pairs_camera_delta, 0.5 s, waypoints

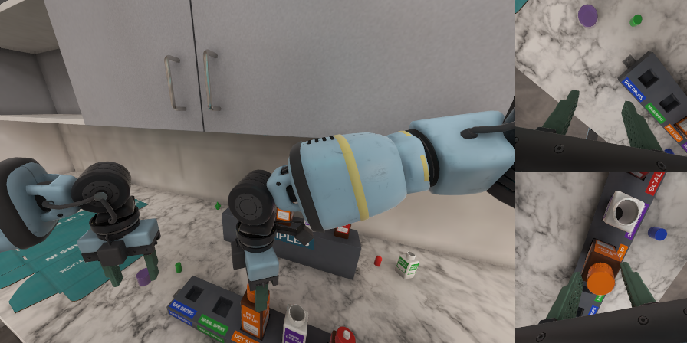R -1 235 345, 1 94 34, 22 32 -92, 51. L -256 219 361, 0 94 35, 98 -7 19, 59. Base. Camera 472, 0 -94 -34

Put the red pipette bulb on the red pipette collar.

R: position x=+43 y=-21 z=+3 rotation rx=+0.0 ry=-1.7 rz=-1.1 | L: position x=+0 y=+0 z=+0 | base forward=+0 left=+0 turn_left=+0.0
